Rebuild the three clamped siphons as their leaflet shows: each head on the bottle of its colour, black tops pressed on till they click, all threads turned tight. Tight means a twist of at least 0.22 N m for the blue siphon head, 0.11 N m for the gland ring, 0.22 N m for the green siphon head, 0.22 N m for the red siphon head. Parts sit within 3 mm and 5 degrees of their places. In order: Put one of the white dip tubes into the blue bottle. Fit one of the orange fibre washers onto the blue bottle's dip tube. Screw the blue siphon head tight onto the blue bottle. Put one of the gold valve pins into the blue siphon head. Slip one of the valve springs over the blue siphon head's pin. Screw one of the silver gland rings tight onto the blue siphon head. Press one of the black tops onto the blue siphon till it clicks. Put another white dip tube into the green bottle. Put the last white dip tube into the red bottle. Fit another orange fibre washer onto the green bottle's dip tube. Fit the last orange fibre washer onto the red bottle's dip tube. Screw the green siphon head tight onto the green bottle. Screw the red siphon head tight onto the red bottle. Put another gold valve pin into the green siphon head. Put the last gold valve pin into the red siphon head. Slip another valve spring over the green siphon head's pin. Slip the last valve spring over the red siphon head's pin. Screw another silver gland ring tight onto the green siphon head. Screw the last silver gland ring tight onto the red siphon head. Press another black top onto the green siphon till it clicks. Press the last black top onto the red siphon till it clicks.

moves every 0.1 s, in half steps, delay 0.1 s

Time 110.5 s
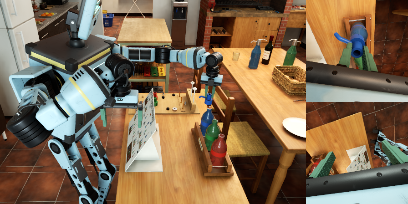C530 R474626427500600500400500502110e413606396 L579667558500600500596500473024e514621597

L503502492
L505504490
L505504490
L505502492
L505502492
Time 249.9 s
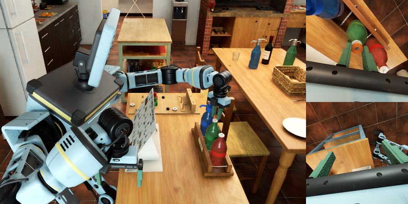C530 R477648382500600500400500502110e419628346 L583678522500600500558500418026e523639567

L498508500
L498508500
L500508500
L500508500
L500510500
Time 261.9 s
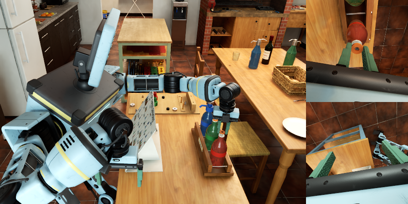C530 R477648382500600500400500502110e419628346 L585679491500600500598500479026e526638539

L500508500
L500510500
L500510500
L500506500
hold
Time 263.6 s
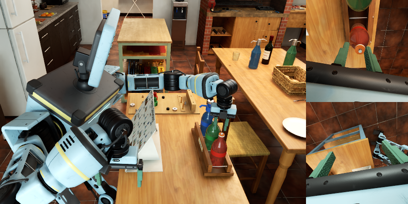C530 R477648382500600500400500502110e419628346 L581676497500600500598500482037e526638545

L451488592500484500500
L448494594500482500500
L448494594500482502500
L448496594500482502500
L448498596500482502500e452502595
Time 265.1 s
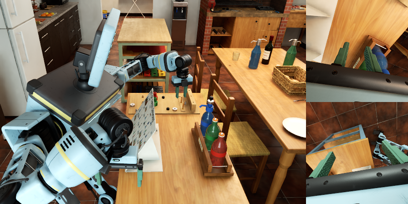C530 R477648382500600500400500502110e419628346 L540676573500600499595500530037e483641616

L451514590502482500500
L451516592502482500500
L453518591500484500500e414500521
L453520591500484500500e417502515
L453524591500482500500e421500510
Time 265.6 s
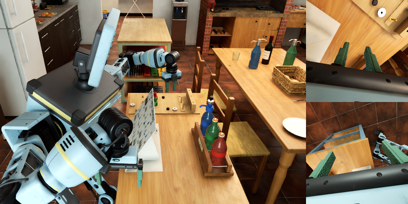C530 R477648382500600500400500502110e419628346 L526680598500600500589500545037e458641625

L453528591500482502500e425500506
L455530589500482500500e430504502
L455536589500482500500
L455542585500484500500
L457548581502484500500
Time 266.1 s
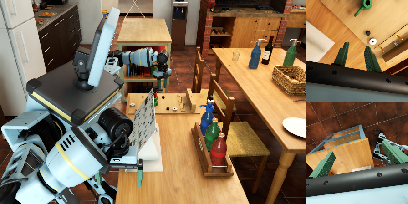C530 R477648382500600500400500502110e419628346 L512690625500600499580500560037e435641626

L460558577502482500500e462508495
L464568569500482500500e470514496
L474576552500484500500e480514496
L483576537500486500500e494514500
L490560519
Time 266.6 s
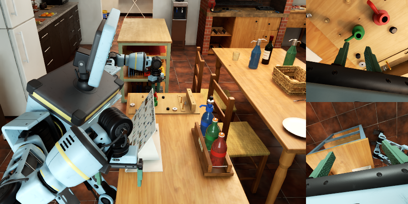C530 R477648382500600500400500502110e419628346 L503707640500600500571500571037e429643625

L498538506
L498520502
hold
L500500500
hold
hold
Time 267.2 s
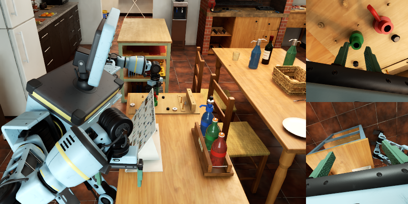C530 R477648382500600500400500502110e419628346 L502714642500600500569500572037e429645625

hold
L500514498
L500530498
L500532500
L500524500
L500520500
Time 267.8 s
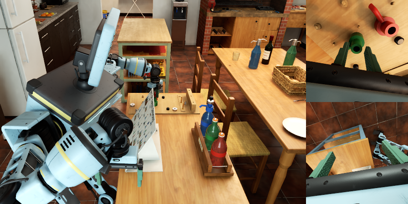C530 R477648382500600500400500502110e419628346 L502720642500600500569500572037e430645625

L500516500
L500510500
hold
hold
L500498500500498500463
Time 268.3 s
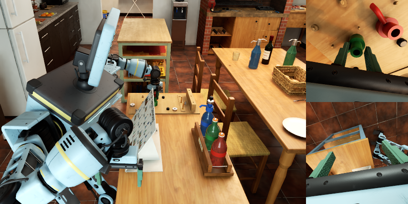C530 R477648382500600500400500502110e419628346 L502722642500600500569500572037e431646626

hold
L500500500
hold
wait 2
L505474492500504500500e496502500
L511446485500510500500e496494500
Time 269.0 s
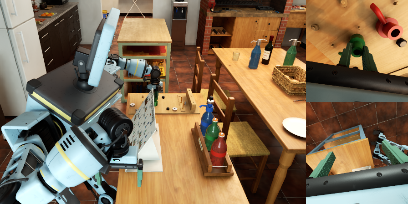C530 R477648382500600500400500502110e419628346 L502722642500600500568500573024e431646626

L520430470500522500500e504488500
L530428454500532500500e514488501
L538430445500538500500e526490504
L541434441500538500500e532492505
L545440437500538500500e542492503
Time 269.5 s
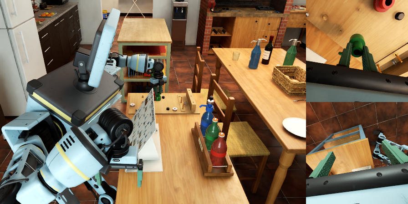C530 R477648382500600500400500502110e419628346 L509705632500600500583500556024e433644626

L543446435502536500500e550496502
L545446433500536500500e556498500
L547448434500538500500
L547452434500538500500
L547452434500536500500
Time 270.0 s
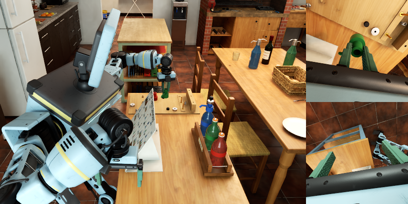C530 R477648382500600500400500502110e419628346 L522689615500600500597500523024e446642626

L548454430500536500500
L550454430500536500500
L550456428500538500500
L550458430500538500500
L550460430500536500500
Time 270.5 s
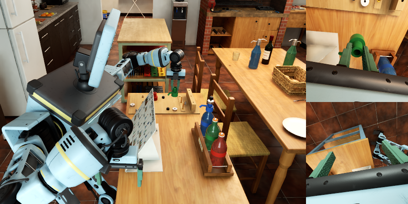C530 R477648382500600500400500502110e419628346 L535677596500600500599500488024e466641623

L552462428500536500500
L552464428500536500500e581492460
L552464426500536500500e578484456
L552466426500536498500
L552468424502538498500
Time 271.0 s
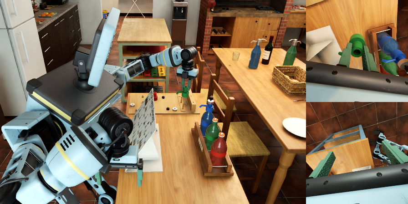C530 R477648382500600500400500502110e419627346 L550666576499600500589500455024e489640613

L552470424502538500500
L554472424500536500500e565482435
L554476422500536500500e555466436
L554478424500538498500e547456436
Re498494502 L556480422500538498500e544454429
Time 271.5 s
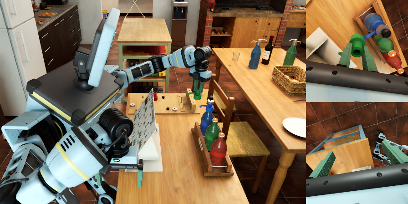C530 R477648382500600500400500502110e419628346 L564659555499600500568501427024e507634595

L556488422500536498500e540462423
L556500420500536498500e541476417
L554508422500538498500e537486415
L550530432500536500500
L541548443500532500500
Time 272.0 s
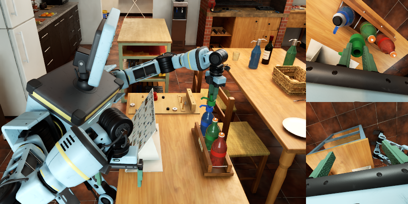C530 R477648382500600500400500502110e419628346 L580656534500600500538500408024e518625573

L525548466498520498500
L511540487498508498500
L502524498
hold
hold
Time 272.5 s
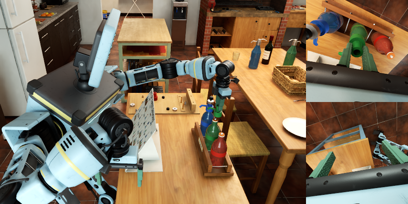C530 R477648382500600500400500502110e419628346 L586667526500600500523500403024e522630565

hold
L498502498
L496502496
L494502494
L495502492
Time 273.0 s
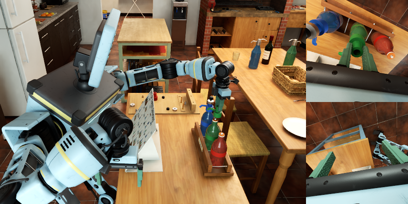C530 R477648382500600500400500502110e419628346 L585667525500600500523500403024e522630566

L495504492
L495504492
L494504494
L494504494
L494506494
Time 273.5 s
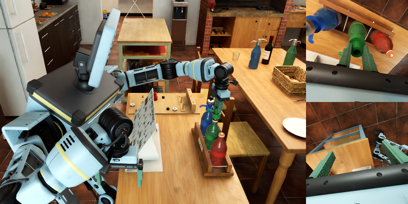C530 R477648382500600500400500502110e419628346 L584668523500600500523500403024e522630566

L496508496500498500500
L498510498500494502500
L500510500500488502500
L500510500500470500500
L500510500500442500500
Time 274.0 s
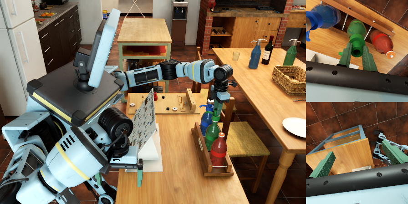C530 R477648382500600500400500502110e419628346 L583671522500600500530500405024e522632566

L500510500500424500500e500502502
L500510500500418500500e498500504
L500510500500430500500e498502504
L500512500500448500500e500502502
L500512500500468500500
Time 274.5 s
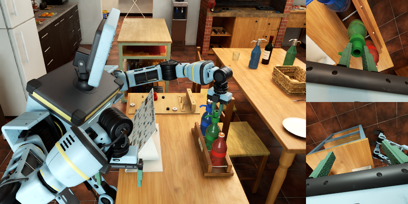C530 R477648382500600500400500502110e419628346 L583674522500600500582500443024e522633566

L500510500
L502508500
hold
hold
hold
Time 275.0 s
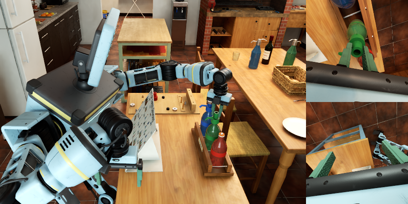C530 R477648382500600500400500502110e419628346 L583675522500600500587500451024e522633566

L502506500500544500500
L502506500500588498500
L500506500500602498500
L500506500500606498500e500500504
L500506500500608498500
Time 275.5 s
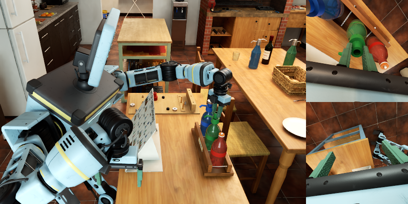C530 R477648382500600500400500502110e419628346 L583675522500600500544500410024e522634567

L500506500500606498500
L500506502500604498500
L500506502500606498500e502498502
L500506502500606498500
L502506502500606498500
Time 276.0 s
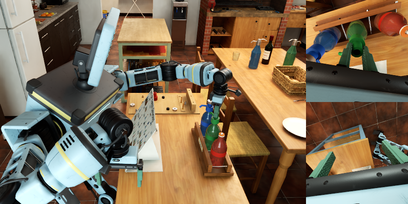C530 R477648382500600500400500502110e419628346 L583675522500600500450500413024e522633567

L502506502500606498500
L502506502500606498500e498500506
L502506502500606498500
L502506502500604498500
L502506502500606498500
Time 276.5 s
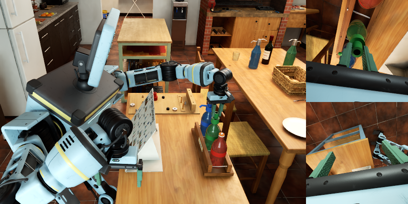C530 R477648382500600500400500502110e419628346 L583675522499600500400499502024e522634566

L502504502500608498500e500498502
L502504502500604496500
L504504502500604496500
L504504502500606498500
L504504502500604498500e498500504
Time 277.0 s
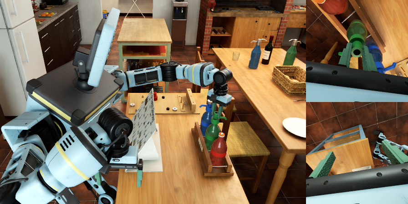C530 R477648382500600500400500502110e419628346 L583675522499600500438499579024e522634566

L504504502500604496500
L504504502500604496500
L504504502500606498500e500500502
L504504500500598498500
L504504500498562498500
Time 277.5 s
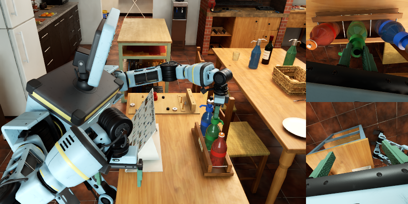C530 R477648382500600500400500502110e419628346 L583675522499600500530500595024e522634566

hold
hold
hold
L502500500500500500500
hold
hold
hold
L500500500
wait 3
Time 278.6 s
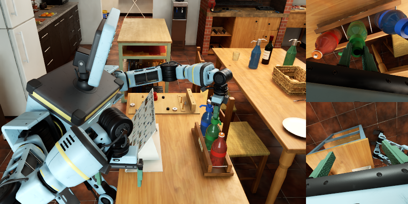C530 R477648382500600500400500502110e419628346 L583675522499600500546500589024e522634566

L500500500500500500510
hold
hold
hold
L502500500500490500500
L502500500498452498500
